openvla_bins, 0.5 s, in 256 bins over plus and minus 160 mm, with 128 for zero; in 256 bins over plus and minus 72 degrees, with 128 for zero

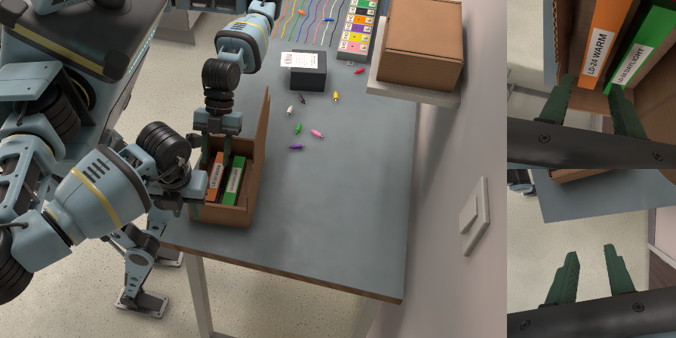R -136 87 960, 7 58 81, 98 9 -15, 30. L -94 -24 1169, -9 94 33, 98 14 -11, 41. Base. Camera 1760, 0 -66 -75

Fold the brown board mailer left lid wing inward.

128 128 128 128 128 128 69 128 122 121 128 128 128 96 126 128 128
